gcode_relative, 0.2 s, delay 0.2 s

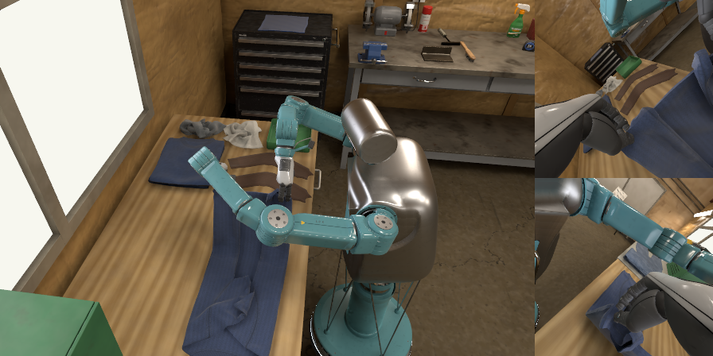R 377 64 1061, 0 1 -100, 0 100 1, 0, tips 15 41 123, 21 56 125, 2 56 125. L 598 59 1061, 0 1 -100, 1 100 1, 0, tips 16 -42 123, 20 -58 125, 5 -56 124. Base. Camera 309 1071 1979, 10 -76 -64, -99 -13 1

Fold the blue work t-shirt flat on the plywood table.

T2 G91 G1 X0.0 Y0.0 Z0.0 A0.0 B0.0 C0.0 S0.0
M100 (base) 1.9 49.2 -0.1
